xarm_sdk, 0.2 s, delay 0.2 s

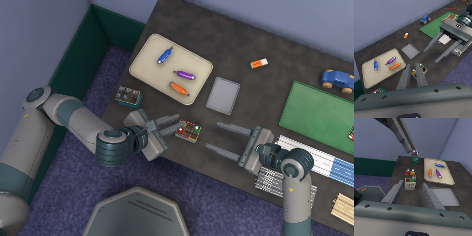R 550 -133 115, 6 83 -55, 100 -8 -1, 68. L 532 -6 185, 58 -39 -71, -54 -84 2, 17. Camera 366 -73 1050, 20 8 -98, 38 -92 0
right.set_servo_cartesian([549.9, -133.0, 114.7, -179.2, -56.7, 84.7])
right.set_gripper_position(449)
left.set_servo_cartesian([531.7, -5.8, 184.6, 178.3, -44.4, -31.4])
left.set_gripper_position(113)

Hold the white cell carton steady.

right.set_servo_cartesian([547.1, -116.5, 89.2, -180.1, -52.2, 92.4])
left.set_servo_cartesian([529.9, -16.8, 136.8, 180.7, -39.3, -30.2])
